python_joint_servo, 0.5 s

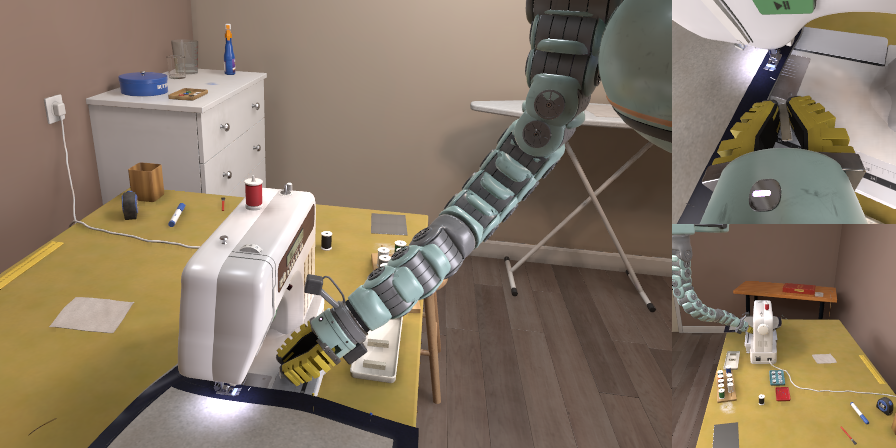R joints -110 -1 13 17 -27 -9 -111, 337 406 107, 26 78 -57, 95 -31 0, 6. Torso joints 754. Camera -242 750 639, 74 -54 -41, -57 -82 3
arm.servo_j([-1.916, -0.010, 0.231, 0.295, -0.476, -0.158, -1.934])
arm.gripper.move(0.006)
torso.move(0.754)

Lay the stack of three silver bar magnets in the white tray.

arm.servo_j([-1.863, -0.112, 0.242, 0.421, -0.457, -0.245, -1.906])
arm.gripper.move(0.000)
